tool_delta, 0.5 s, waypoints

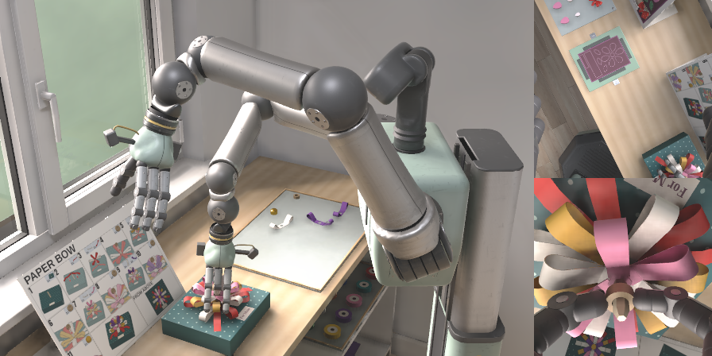R -136 1067 1486, -11 99 -4, 6 -4 -100, 17, tips 0 -20 129, 23 91 138, 0 14 130, -23 90 138. L -250 617 1121, -37 90 -23, -52 0 85, 126, tips 0 76 145, 23 -74 147, 0 -74 147, -23 -74 147. Base. Camera 1167, 0 45 89, 100 1 0

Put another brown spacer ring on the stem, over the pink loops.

R501499508500500500485t500502499i500500500m500497499r500500500 B500500500
